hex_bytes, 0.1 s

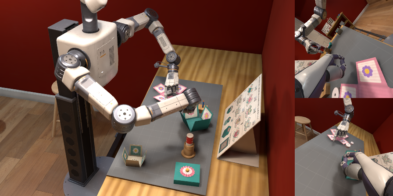R 173 1006 1352, -20 98 6, 27 -1 96, 0, tips 33 78 95, 29 109 122, 6 40 64, -10 38 58, -22 37 54. L 144 1070 1625, 17 97 -19, 30 13 95, 0, tips 33 -78 94, 29 -110 122, 5 -40 64, -10 -38 58, -22 -37 55. Base. Camera 1123, 0 55 83, 100 -1 0

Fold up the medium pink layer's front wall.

800800800800800800FFF800800800800800800800800800800800800800800800800800800800800800FFF8008008008008008008008008008008008008008008007D48E787E
